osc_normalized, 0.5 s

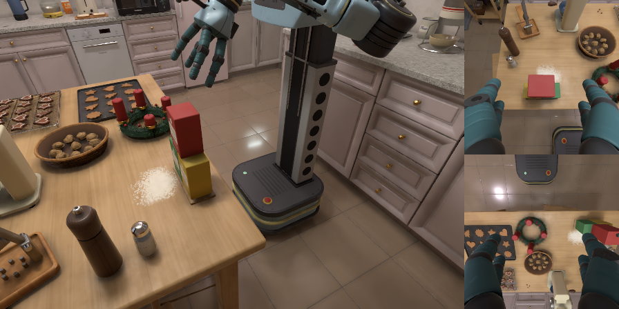R 485 49 426, 0 0 -100, 0 100 0, 112, tips 19 -66 131, 19 66 131, -19 66 131, -19 -66 131. L 524 343 321, 59 -1 -81, -1 -100 0, 112, tips 19 66 131, 19 -66 131, -19 -67 131, -19 66 131. Camera 689 881 510, -34 -72 -61, -90 44 -3

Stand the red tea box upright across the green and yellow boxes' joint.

done
